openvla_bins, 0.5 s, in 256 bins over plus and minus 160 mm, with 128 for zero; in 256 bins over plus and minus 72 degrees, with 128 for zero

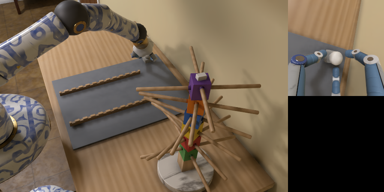R 13 -195 1309, 15 16 97, 94 -33 -10, 49, tips 0 -32 147, 28 16 147, -28 16 147. Base. Camera 807, 0 -73 -68

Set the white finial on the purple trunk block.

129 129 132 128 128 128 78 128 132 128 125 125 128 132 126 128 128 128 128
